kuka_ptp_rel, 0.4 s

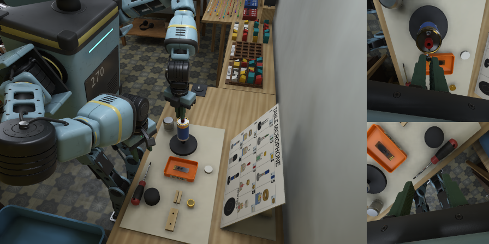R joints 123 51 -126 136 -94 68 -70, 310 -223 221, 0 -2 -100, -47 -88 1, 50. L joints 126 1 -127 100 -67 52 156, 390 -9 216, 0 -1 -100, 96 -29 0, 8. Torso joints 501. Base. Camera 582 -687 889, -18 68 -71, 97 24 -2

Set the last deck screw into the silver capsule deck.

L: PTP_REL {A1 -0.45, A2 -0.66, A3 -0.01, A4 -0.62, A5 -0.07, A6 -0.09, A7 0.19}
L: GRIP(5.5)
